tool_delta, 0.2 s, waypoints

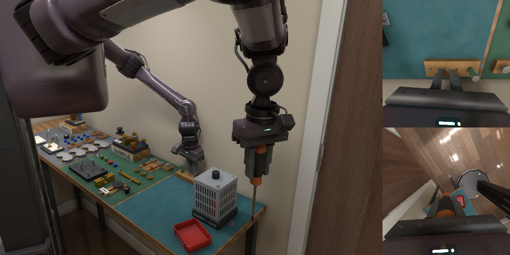R 143 313 549, 0 100 0, -94 0 -34, 29. L 0 599 1044, 8 99 7, -67 0 74, 18. Base. Camera 647, 0 36 93, 100 1 0

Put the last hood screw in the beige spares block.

R500500500500500500471 L503490477500500519502 B500500500
